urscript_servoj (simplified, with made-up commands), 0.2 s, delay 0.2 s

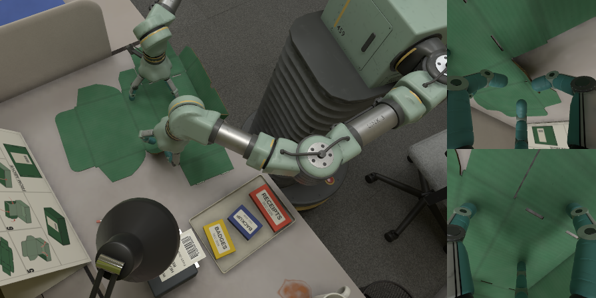R joints 87 24 -102 69 -115 92 15, 598 -169 765, 0 0 -100, -100 -5 0, 142, tips 0 -80 147, 69 39 147, -68 39 147. L joints 81 15 -82 63 -121 87 114, 648 39 809, 16 -28 -95, -3 96 -28, 40, tips 0 25 128, 26 -15 133, -26 -15 132. Torso joints 259. Base. Camera 762 448 1660, -28 -36 -89, -91 39 13
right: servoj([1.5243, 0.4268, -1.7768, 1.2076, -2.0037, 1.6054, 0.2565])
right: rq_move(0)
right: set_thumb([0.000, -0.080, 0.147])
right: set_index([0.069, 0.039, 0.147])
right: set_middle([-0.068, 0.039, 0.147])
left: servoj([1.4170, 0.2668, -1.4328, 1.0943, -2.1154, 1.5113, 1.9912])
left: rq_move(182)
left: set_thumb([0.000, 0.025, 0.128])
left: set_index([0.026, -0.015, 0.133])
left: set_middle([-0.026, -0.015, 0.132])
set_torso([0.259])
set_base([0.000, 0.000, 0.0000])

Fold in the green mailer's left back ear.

right: servoj([1.4927, 0.4312, -1.7784, 1.2183, -2.0214, 1.5688, 0.2831])
right: rq_move(26)
right: set_index([0.055, 0.034, 0.151])
right: set_middle([-0.063, 0.039, 0.148])
left: servoj([1.4155, 0.2482, -1.4298, 1.0779, -2.1081, 1.5110, 1.9882])
left: rq_move(184)
left: set_thumb([0.000, 0.024, 0.132])
left: set_middle([-0.026, -0.015, 0.133])
